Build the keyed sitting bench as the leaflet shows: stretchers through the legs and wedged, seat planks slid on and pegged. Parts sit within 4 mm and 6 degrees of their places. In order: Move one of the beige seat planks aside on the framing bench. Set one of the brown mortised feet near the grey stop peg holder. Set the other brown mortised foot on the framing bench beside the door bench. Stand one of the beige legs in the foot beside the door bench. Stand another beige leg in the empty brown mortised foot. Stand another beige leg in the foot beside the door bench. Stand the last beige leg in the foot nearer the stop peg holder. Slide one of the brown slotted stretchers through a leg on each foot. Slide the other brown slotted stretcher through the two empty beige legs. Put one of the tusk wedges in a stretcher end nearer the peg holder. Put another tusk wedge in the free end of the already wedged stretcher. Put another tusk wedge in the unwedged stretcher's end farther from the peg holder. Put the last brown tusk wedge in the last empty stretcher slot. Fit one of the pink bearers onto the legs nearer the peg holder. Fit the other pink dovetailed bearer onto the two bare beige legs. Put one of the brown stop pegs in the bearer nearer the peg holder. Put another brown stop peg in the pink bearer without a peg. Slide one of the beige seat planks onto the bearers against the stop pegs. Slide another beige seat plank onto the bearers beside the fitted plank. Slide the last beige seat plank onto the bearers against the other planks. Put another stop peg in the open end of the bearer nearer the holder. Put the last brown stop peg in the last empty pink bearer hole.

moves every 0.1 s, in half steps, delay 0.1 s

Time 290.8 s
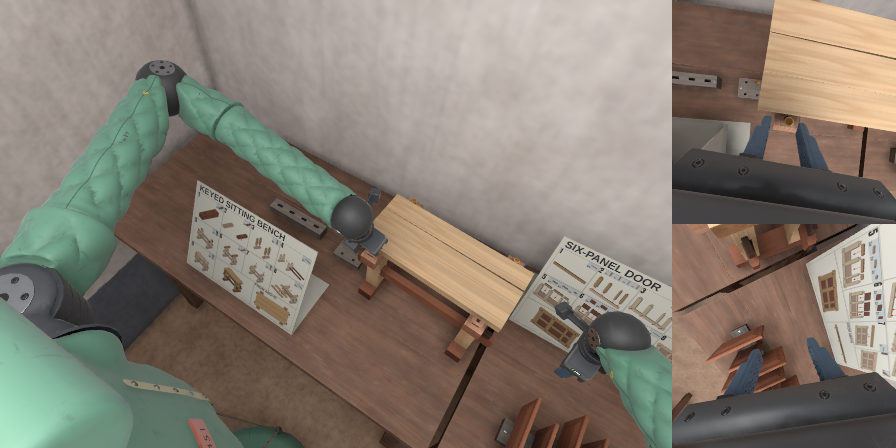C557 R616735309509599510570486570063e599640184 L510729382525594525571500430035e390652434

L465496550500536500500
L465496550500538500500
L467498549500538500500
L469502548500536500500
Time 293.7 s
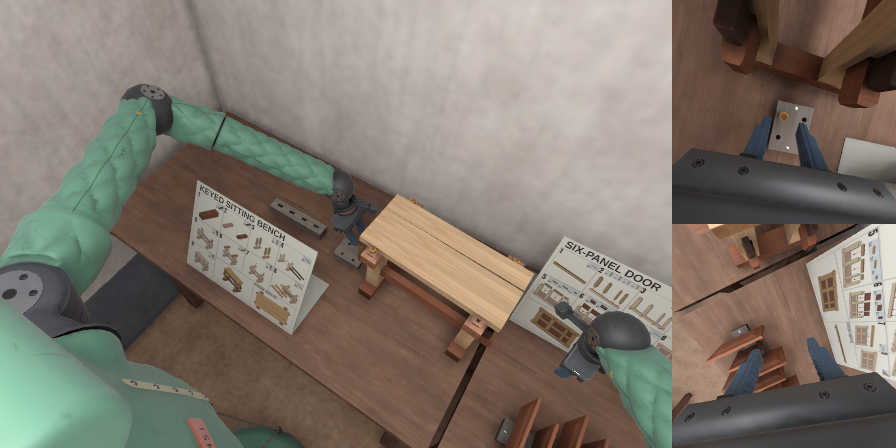C557 R616735309509599510570486570063e599640184 L508783415528594480443500418035e383671433

L504536495
L503530493
L502522496
L501516497
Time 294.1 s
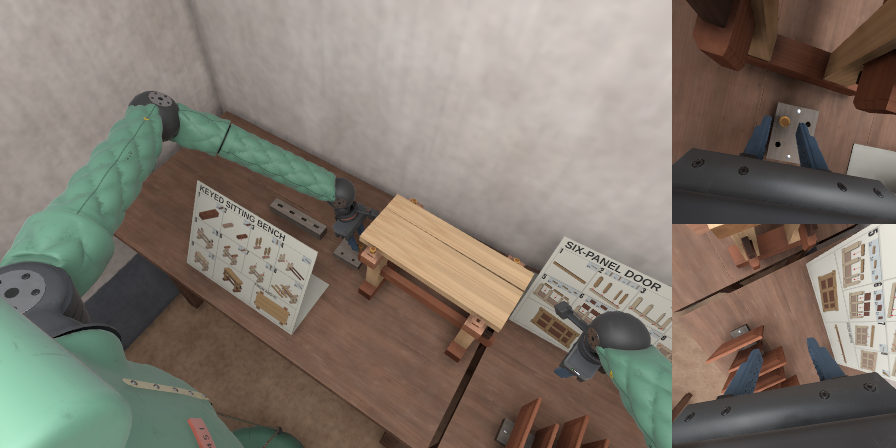C557 R616735309509599510570486570063e599640184 L509790414528594480443500418035e386674432

L501512497
hold
hold
L497500499502500499465
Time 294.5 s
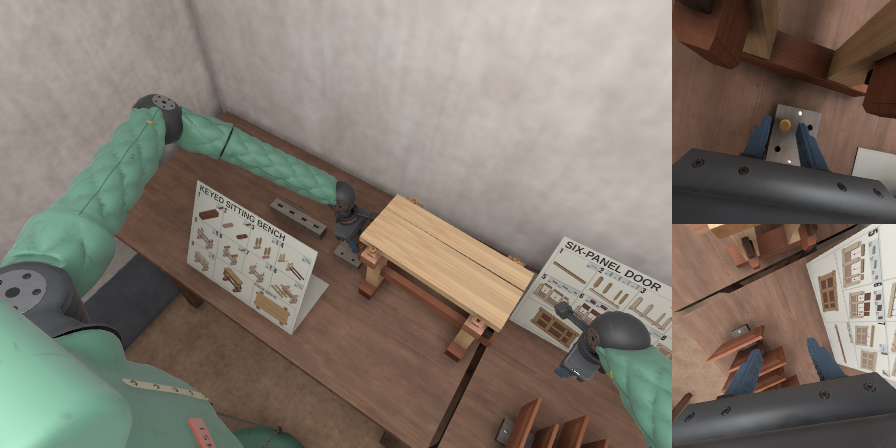C557 R616735309509599510570486570063e599640184 L510792414528594480443500418035e386675432

hold
hold
hold
hold
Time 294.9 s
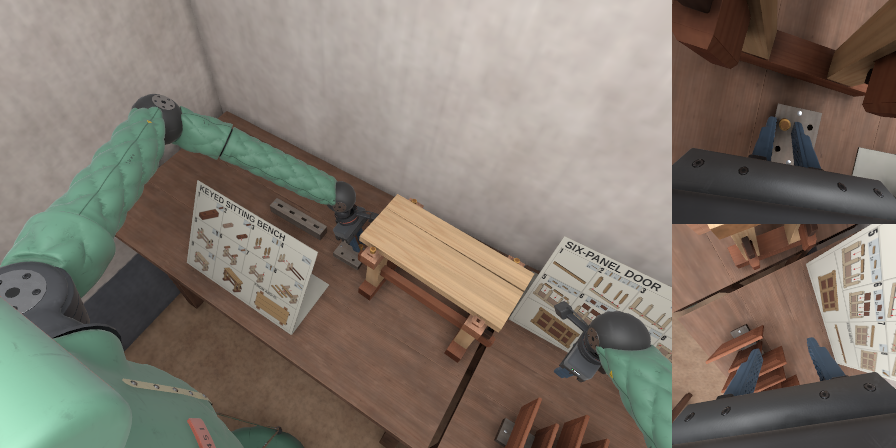C557 R616735309509599510570486570063e599640184 L510792414528594481443500418014e386675432

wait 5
L499500498
hold
hold
hold
L499480498e504488502
L499456498e499474506
L500430500e490468506
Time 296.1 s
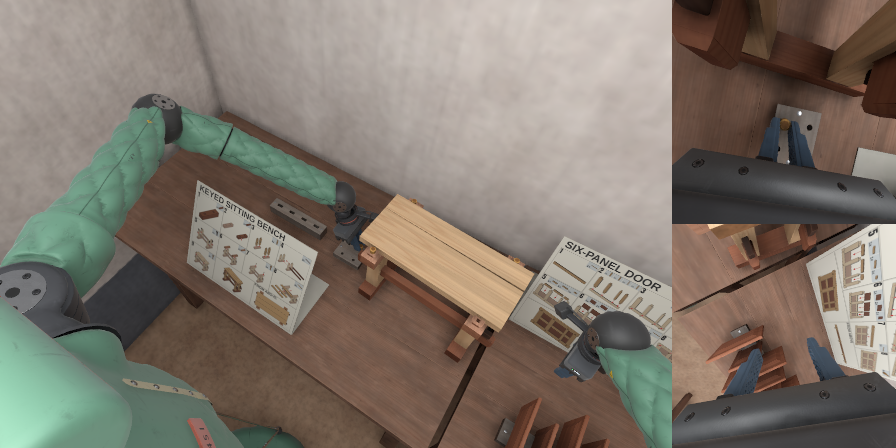C557 R616735309509599510570486570063e599640184 L510789414528594481443501418013e386672432

L497418499498498501500e483466506
L497402499498496501500e481454507
L498392501500494500500e481448507
L500386500500492500500e480450506
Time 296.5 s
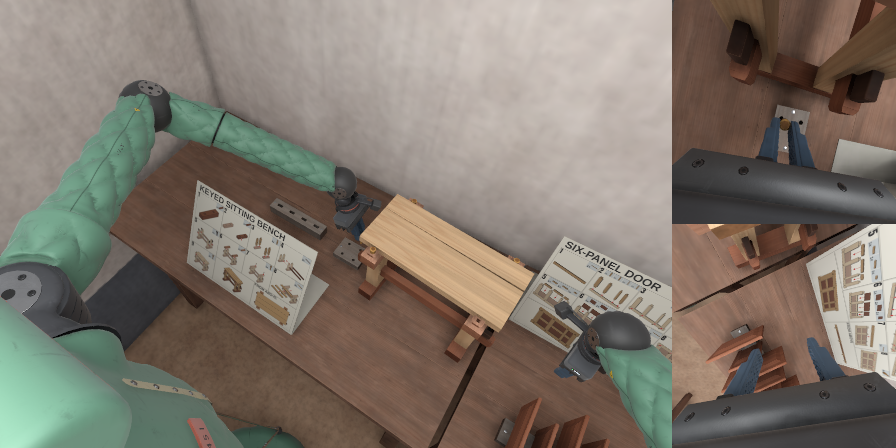C557 R616735309509599510570486570063e599640184 L510770414528594482445500416013e380662434

L499390498500492500500e479454504
L497390499500492500500e480452503
L499392498500494500500e482454502
L502386496500492500500e487452501
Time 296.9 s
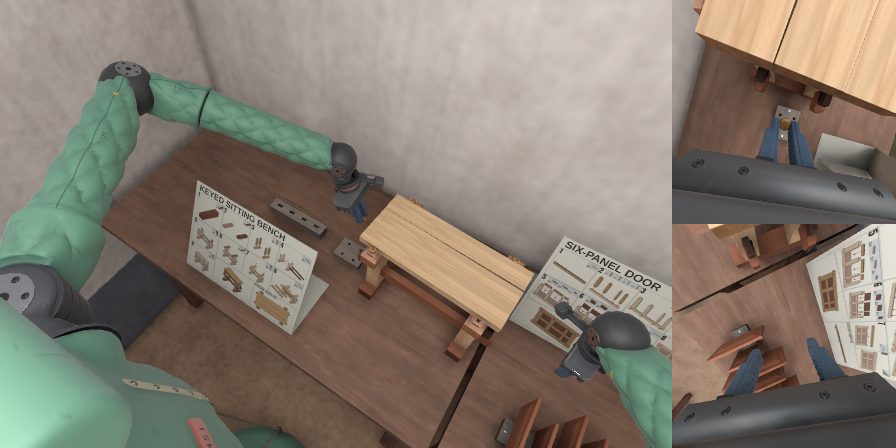C557 R616735309509599510570486570063e599640184 L510750414530594483450501414013e376655434

L507394489498488501500e494460501
L522398472498482501500e513458501
Re501502506 L535410454500476500500e532458501
L550438436500470500500e558468502
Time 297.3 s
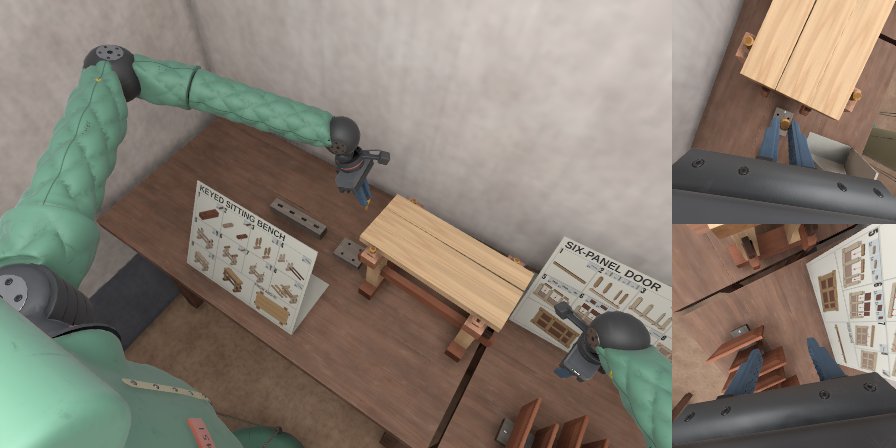C557 R616734309509599510570486570063e599639184 L513724410531594486460500408013e376642435

L560460422500466500500e580476500
L569476414500464500500e593478498
L568494413500464500500e605486494
L565500412499462498500
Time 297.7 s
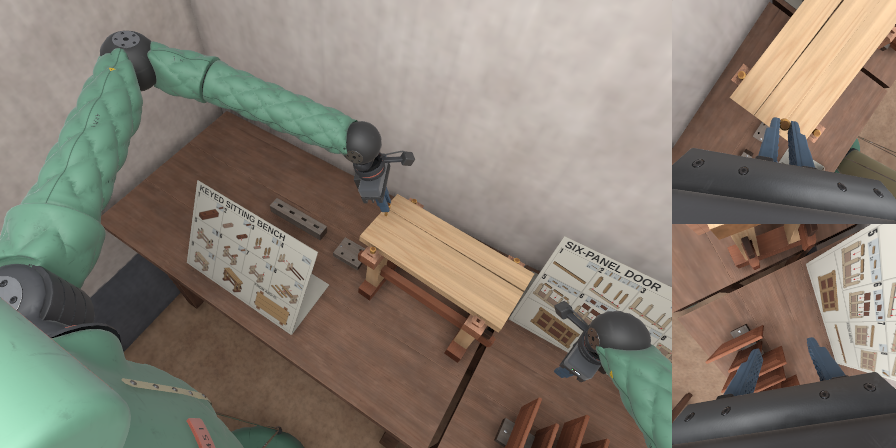C557 R616735309509599510570486570063e599640184 L526717394533594495484500401013e393637434

L566498414499462498500
L565500412500464500500e615498480
L565500412500464500500e618496474
L565500412502464499500e619498468
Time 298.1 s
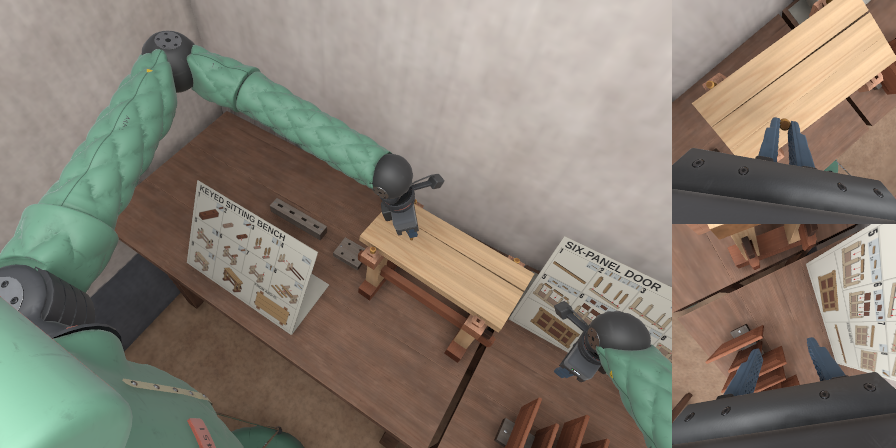C557 R616735309509599510570486570063e599641184 L540717375533594503510500401013e416636430

L565500415499462498500e619500461
L563498416499464498500
L562502414500464500500
L565498415500464500500
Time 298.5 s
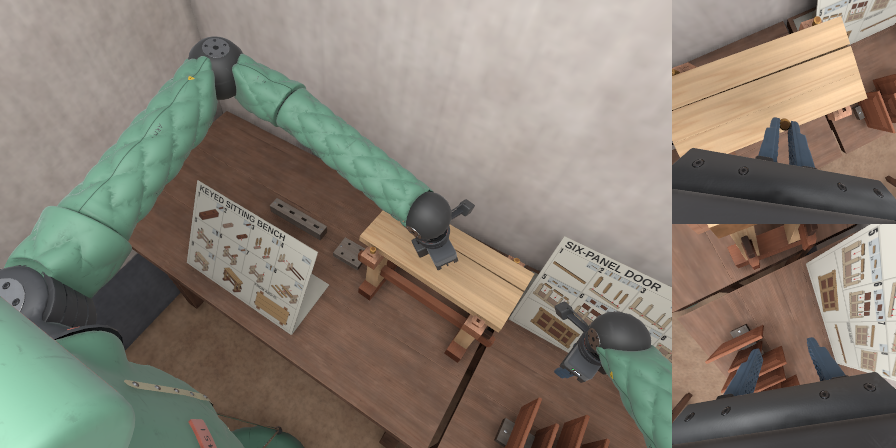C557 R616735309509599510570486570063e599641184 L555717357532594512536500407013e441636421

L564502413500462500500e618506436
L561504417501462497500e610508434
L557510422501464497500e600510433
L539528442500466500500
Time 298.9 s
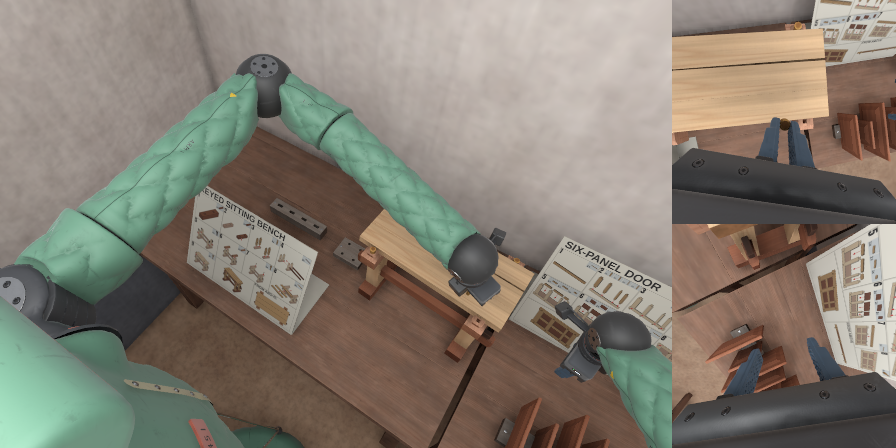C557 R616734309509599510570486570063e599640184 L569717339527594521561500420013e464637407

L521542466500470500500
L508540486499476498500
L500534496500484500500
L497522502500490500500
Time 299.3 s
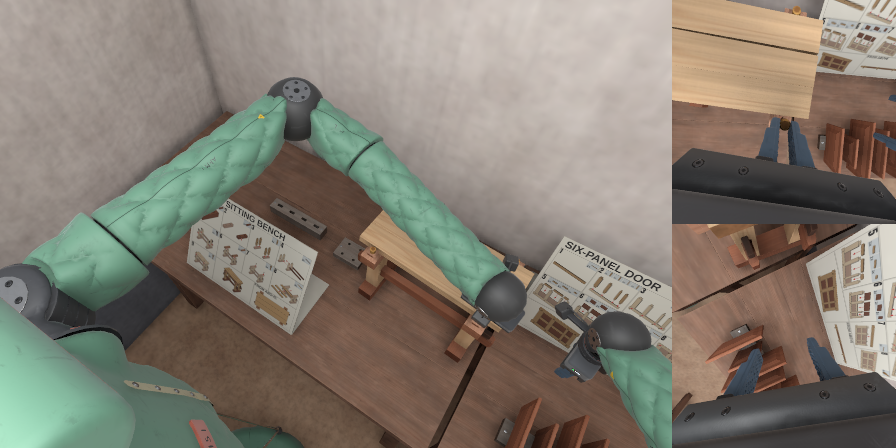C557 R616735309509599510570486570063e599640184 L573725332522594525576500434013e471643401

L496514500
L497508499500498500500
L497504499
hold
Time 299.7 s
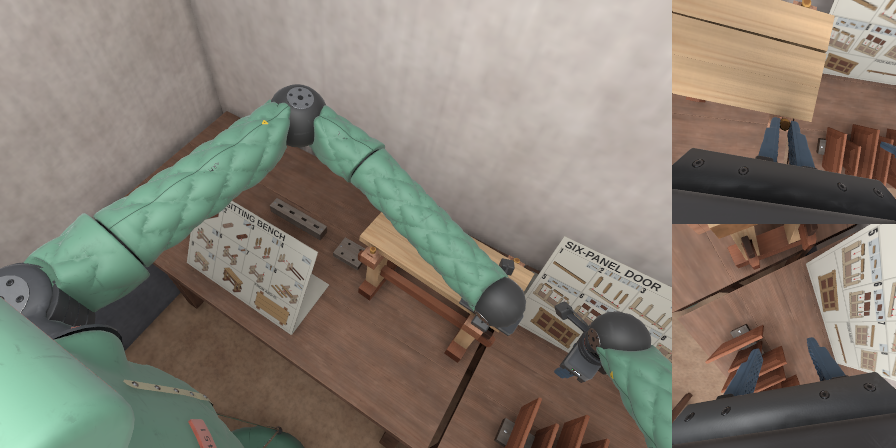C557 R616735309509599510570486570063e599640184 L574728332521594526578500437013e472645400

hold
hold
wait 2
L496498500
hold
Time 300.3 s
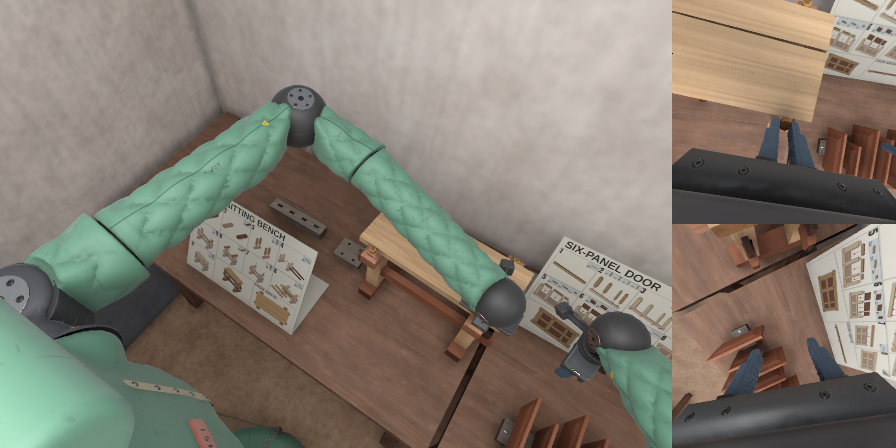C557 R616735309509599510570486570063e599640184 L573728333521594526578500437013e472645400

hold
hold
L496506500501500497500
L496514500
L496516500
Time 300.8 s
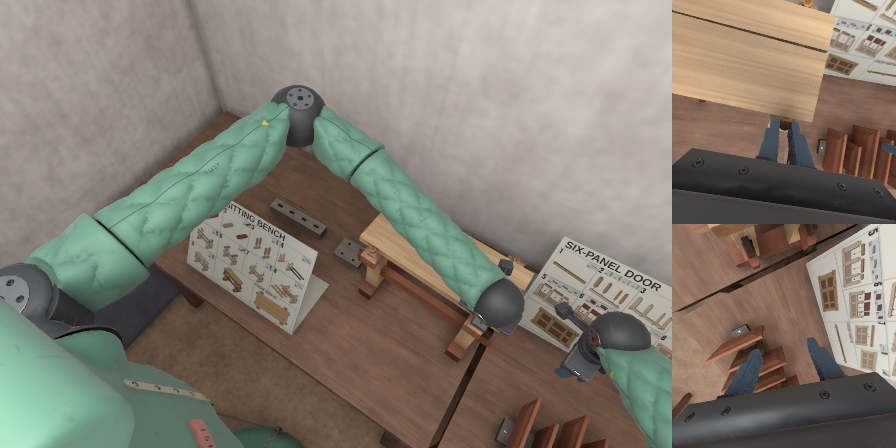C557 R616735309509599510570486570063e599640184 L573729333522594527578500437013e471646401

L497516502
L497520502e506508499
L496526500
L497528499
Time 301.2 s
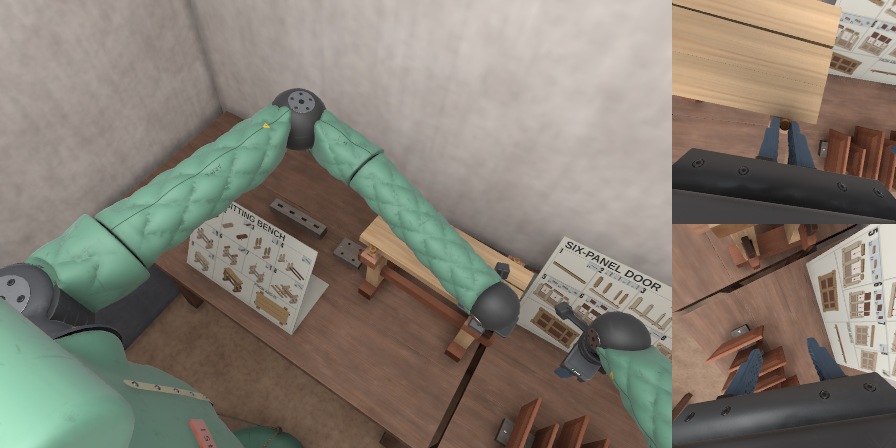C557 R616735309509599510570486570063e599640184 L573734333522594527578500437013e472647400

L497530499
L497524499
L496526500
hold
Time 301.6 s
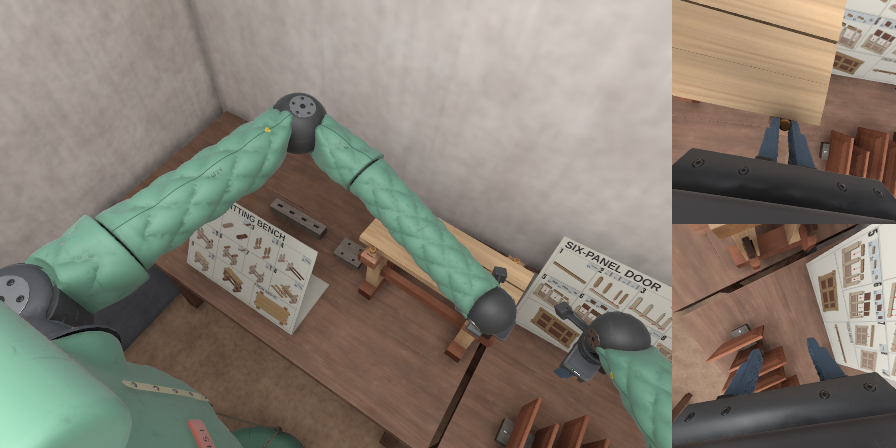C557 R616735309509599510570486570063e599640184 L573736333523593527578500437014e472649400

L496520500
hold
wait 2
L496510500500500500500
L496504500502500499500
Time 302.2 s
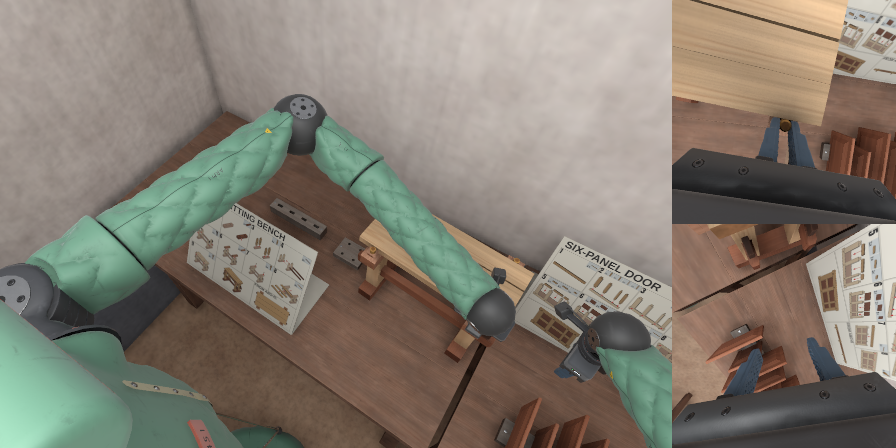C557 R616735309509599510570486570063e599640184 L573737333523593527578500437013e472650400

L494500499502500499500
L494498499501500497500
L497494499
L497494499502500499500
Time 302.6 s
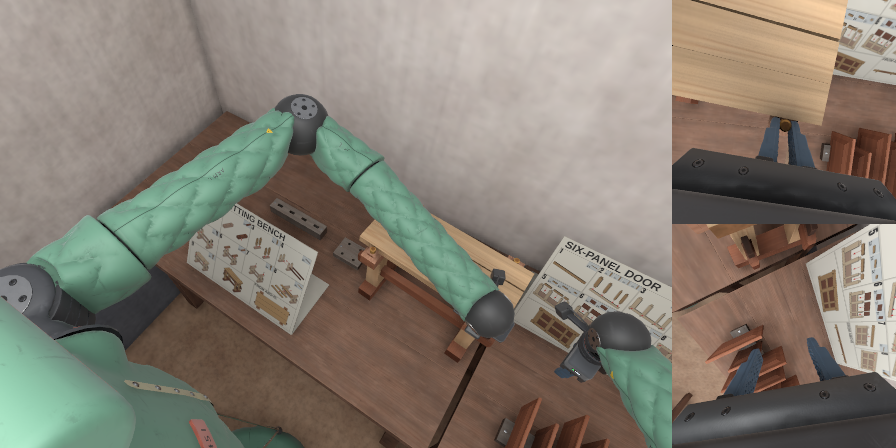C557 R616735309509599510570486570063e599640184 L573737333524593528578499437013e472650400

hold
hold
L496506500
L496510500
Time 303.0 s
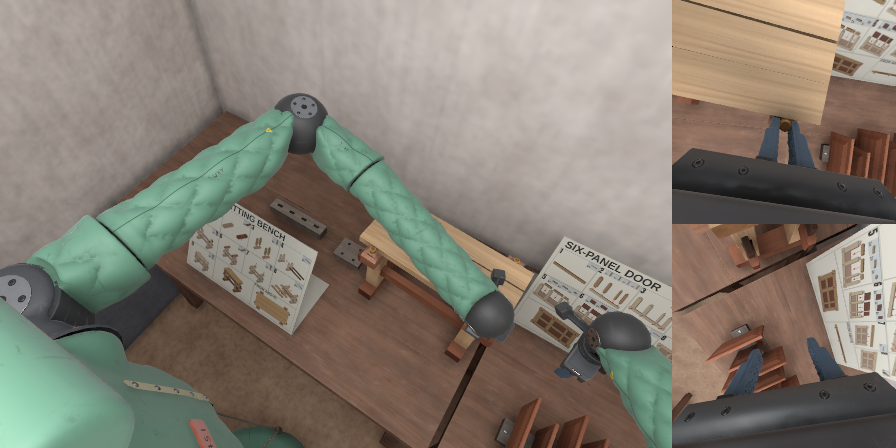C557 R616735309509599510570486570063e599640184 L573736333524593529578500437013e472649400

L496512500
L497512499498500501500e506508494
L497512499e505506497
L497506499
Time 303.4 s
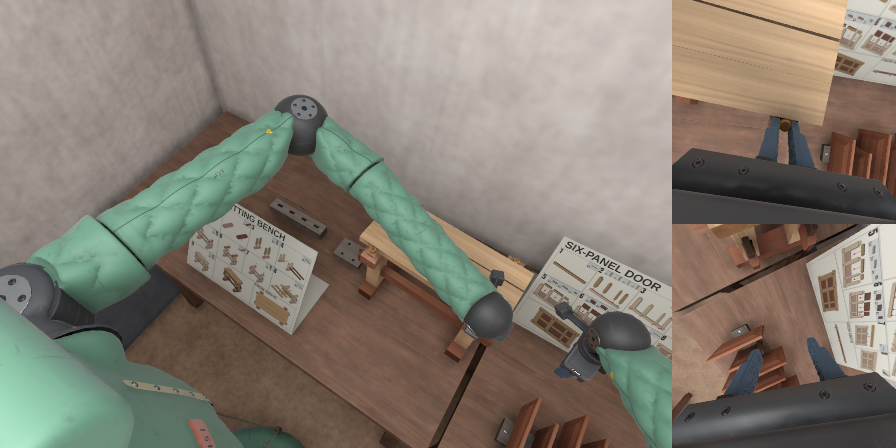C557 R616734309509599510570486570063e599640184 L573739333523593529578500437013e473650399

hold
hold
hold
hold
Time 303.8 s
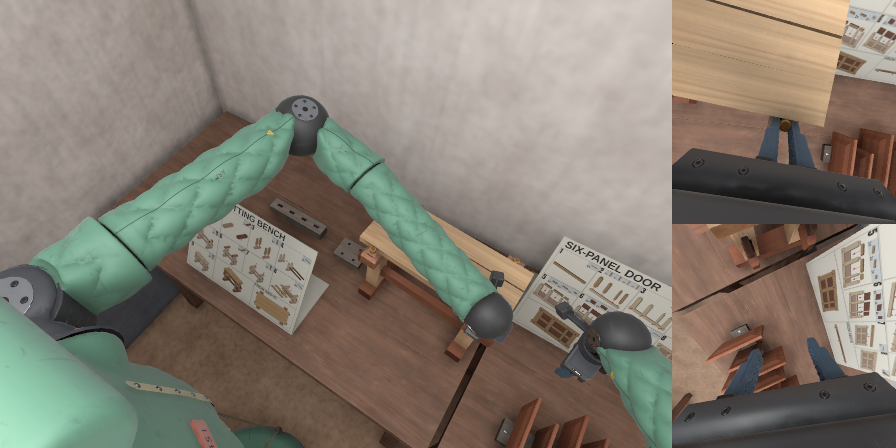C557 R616735309509599510570486570063e599641184 L573739333524593529578500437013e472650400

hold
L497502499
L497504499
hold
L497504499500500500510
L497504499500500500508
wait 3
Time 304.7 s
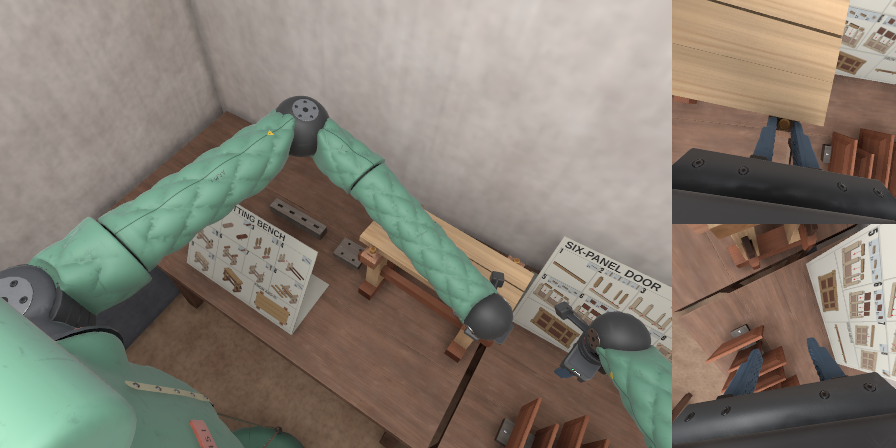C557 R616735309509599510570486570063e599641184 L573739332523593529578500437021e473650399

hold
L497500502
L497498502
L497496502
L496494500
hold
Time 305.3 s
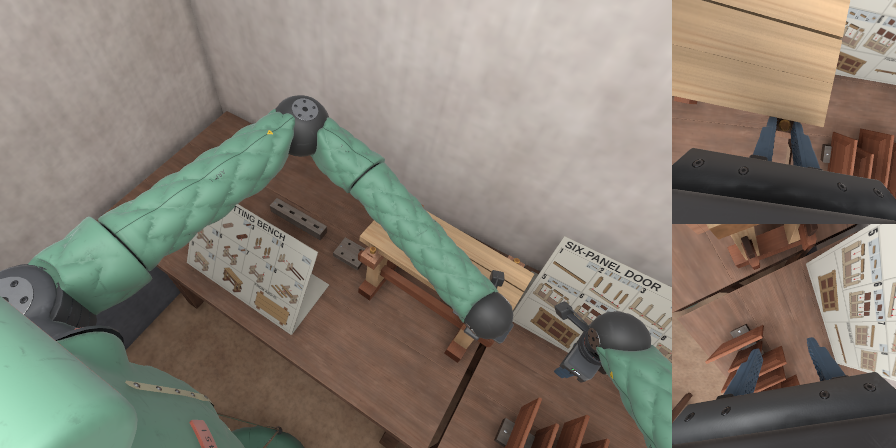C557 R616735309509599510570486570063e599641184 L573739333523593529578500437021e472650400

L497498499
L497500499500500500479
hold
hold
hold
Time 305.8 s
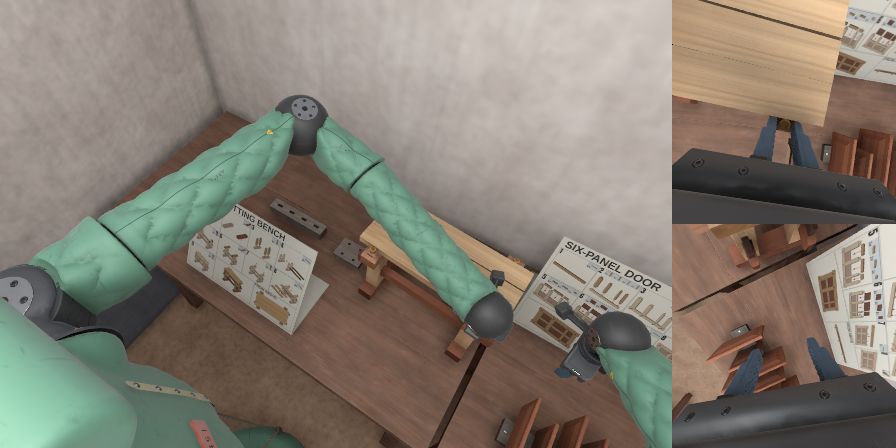C557 R616735309509599510570486570063e599641184 L573738333523593529578500437014e472650400

hold
hold
hold
hold
L497502499
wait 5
L498504501500500500512
hold
hold
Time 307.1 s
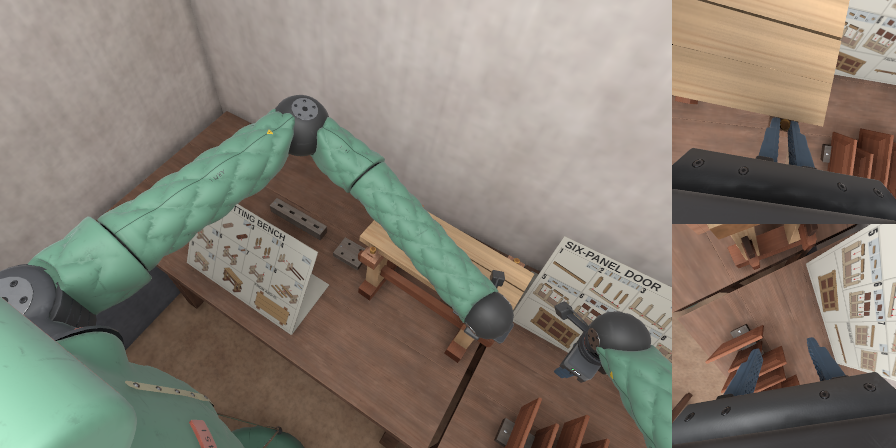C557 R616735309509599510570486570063e599641184 L573738333523593529578500437019e473650399

hold
L496498500
hold
hold
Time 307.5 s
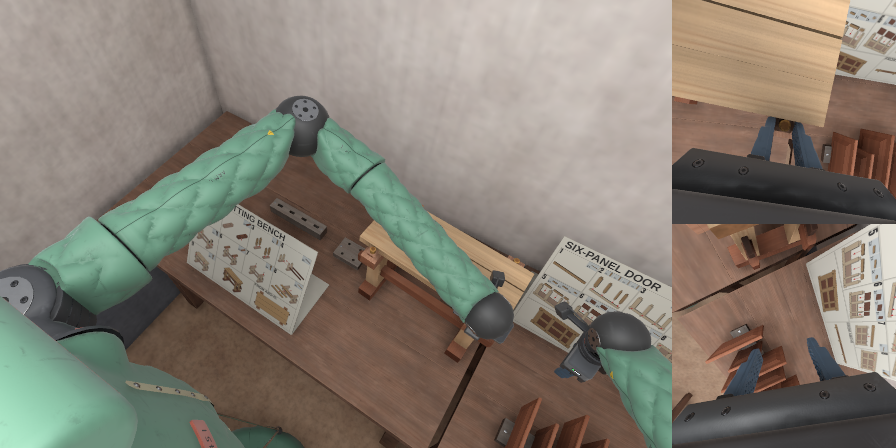C557 R616735309509599510570486570063e599641184 L573739333523593529578500437025e473650399

hold
R497500499500502500540 L495480496
R497500499500502500540 L488458496
R496498500500500500540e501504506 L467442516e474464523
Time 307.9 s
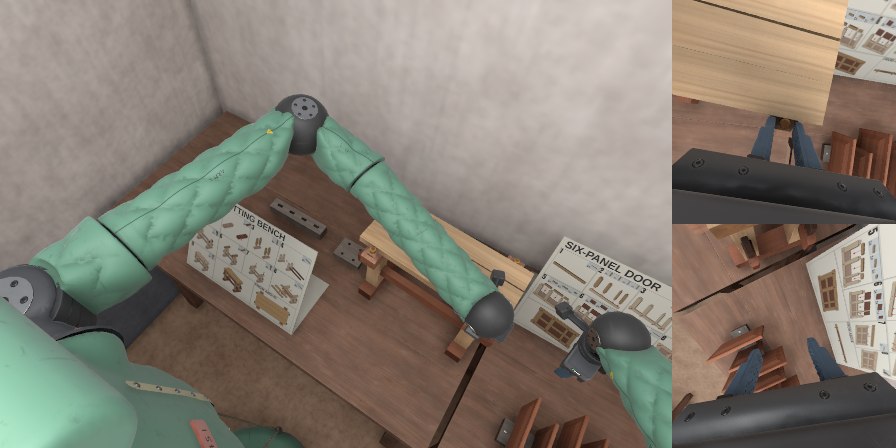C557 R616735309509599510571486569069e599641184 L572734332523593529578500437025e472648400

R496498500500500500540e501502506 L446444541500500500540e450460541
R496500500500500500519 L429452563500500500540e428464554
L421468573500500500540e415480560
L418474580500500500540e406482561
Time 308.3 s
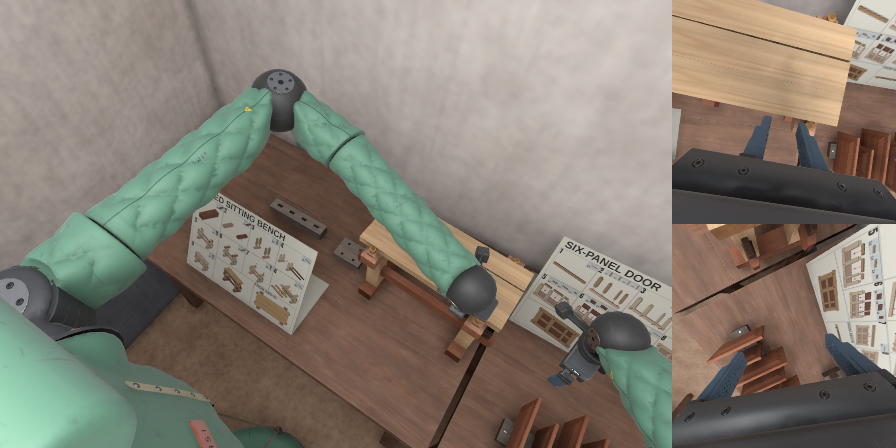C557 R616735309509599510571487569110e599641184 L559725344524593529578500437057e457640411

L418478577500500500540e406478554
L415482579500500500540e400480551
R497498499 L417482578500500500540e396490549
L414484582500498500522e394488542
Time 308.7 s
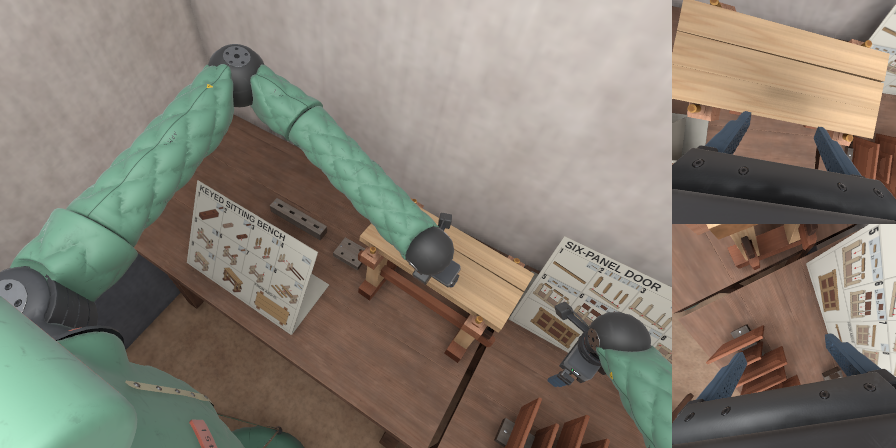C557 R616735309509599510571487569110e599641184 L542720361524593529577499437106e435636423

L416488581
L414492582
L418492580e390496528
L416494581e389492522
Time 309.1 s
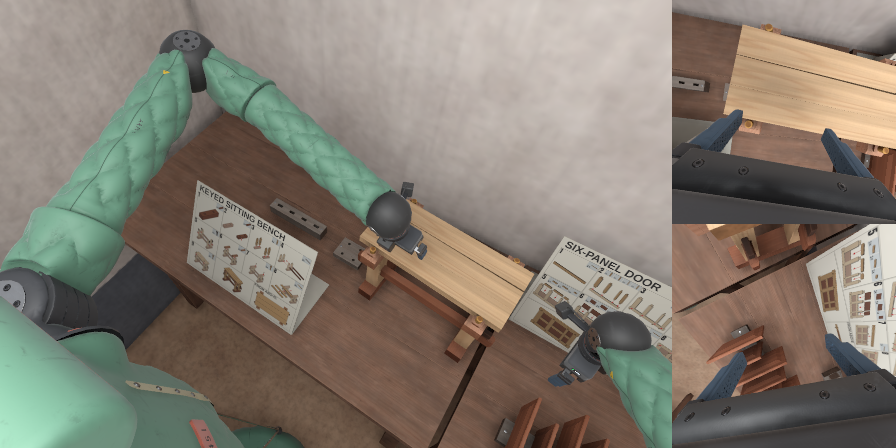C557 R616735309509599510571486569110e599642184 L525718378524593529578499437110e411635431

L414492582e386494517
L416492581e385502513
L414492582e382502508
L414494582e385504501
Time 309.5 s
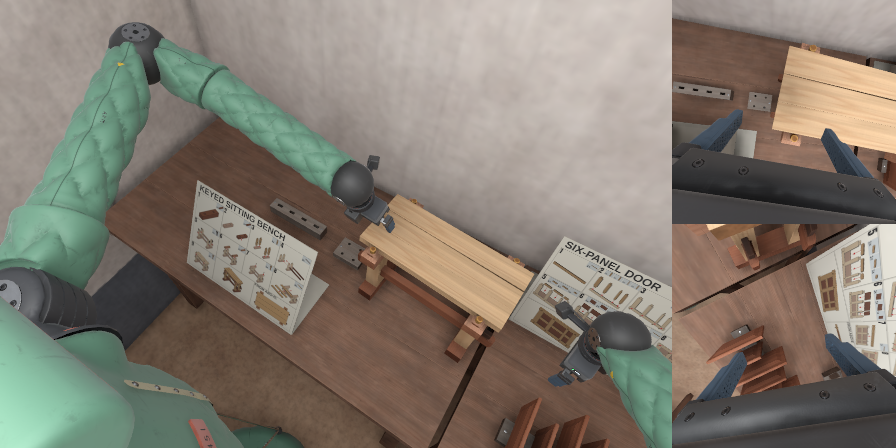C557 R616734309509599510571486569110e599641184 L510716393524593529578499437110e392634434

L414494582e382506496
L418490577e389506492
L428492569e404506489
L444496554501500502500
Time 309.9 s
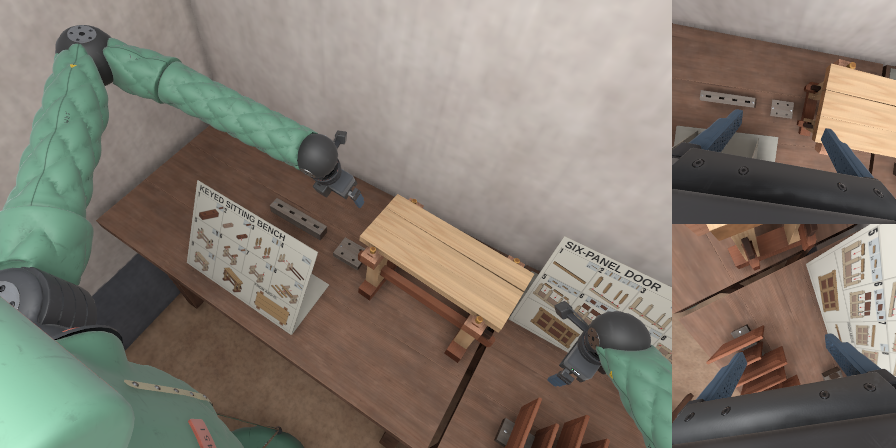C557 R616734309509599510571486569110e599641184 L492714412524593529578499437110e361635433

L456498539
L473498524
L482498516
hold
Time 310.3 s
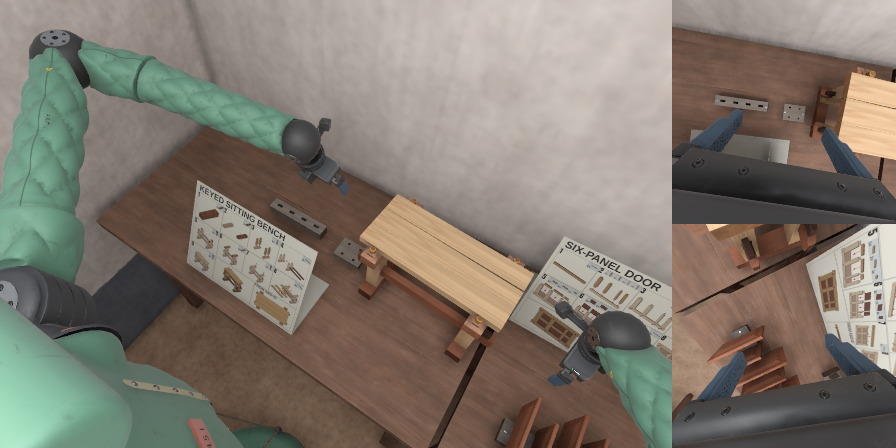C557 R616735309509599510571486569110e599641184 L485714419523593529578500437110e352636431

hold
hold
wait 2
R498500497
R500500496 L501500497
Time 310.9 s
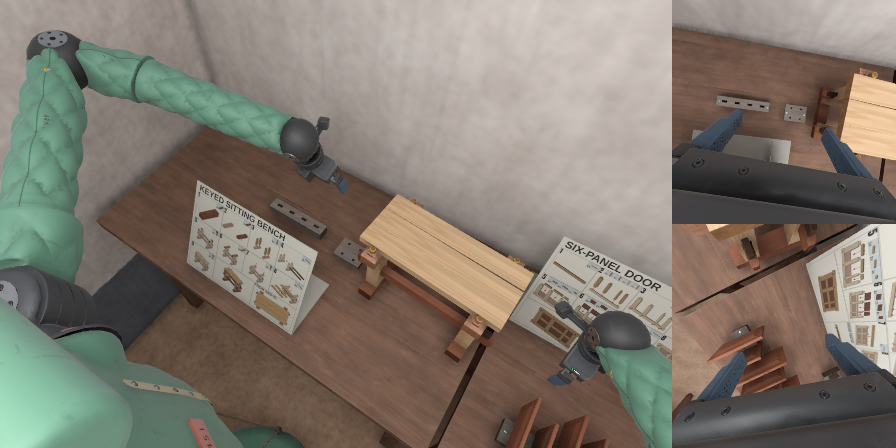C557 R616735309509599510571486569110e599641184 L485714419523593529578500437110e352636431

hold
hold
hold
hold
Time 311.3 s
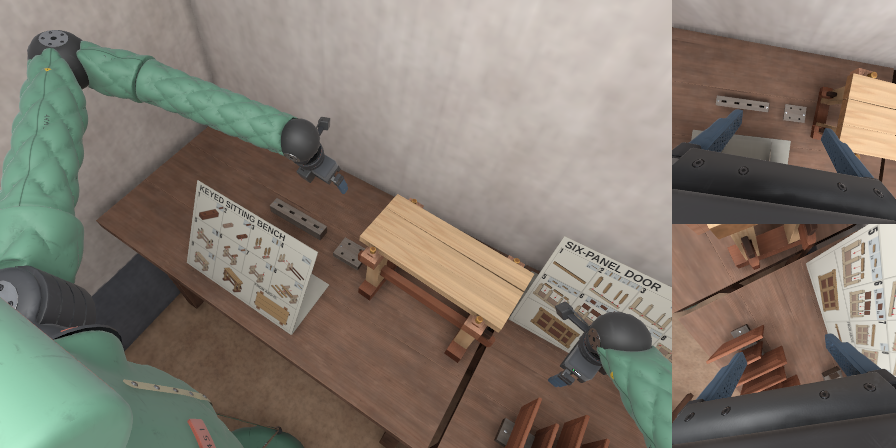C557 R616735309509599510571486569110e599641184 L485714419523593529578500437110e353636431

R497500499
hold
hold
hold
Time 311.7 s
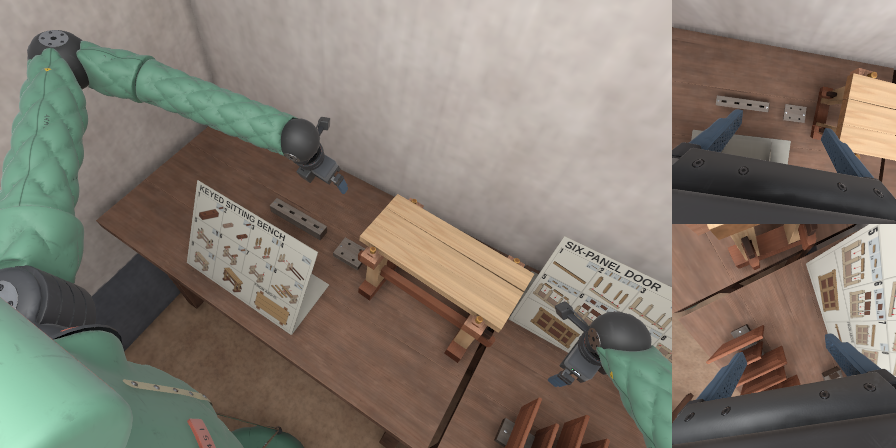C557 R616735309509599510571486569110e599641184 L485714419523593529578500437110e353636431

hold
hold
hold
hold
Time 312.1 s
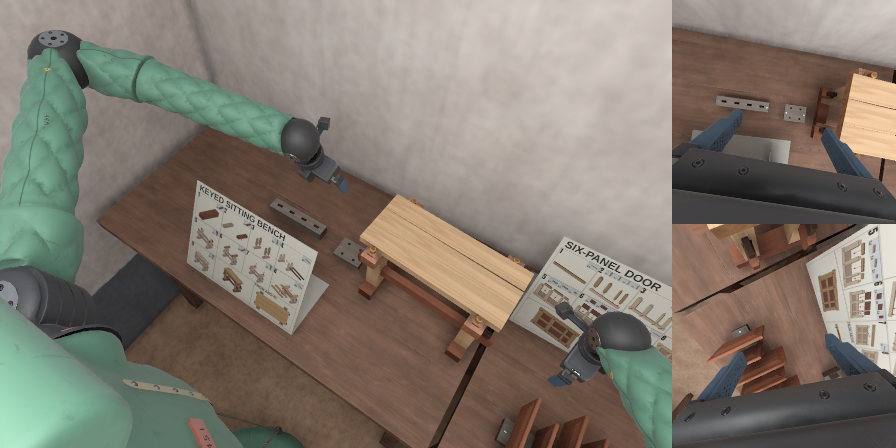C557 R616735309509599510571486569110e599641184 L485714419523593529578500437110e353636431

done
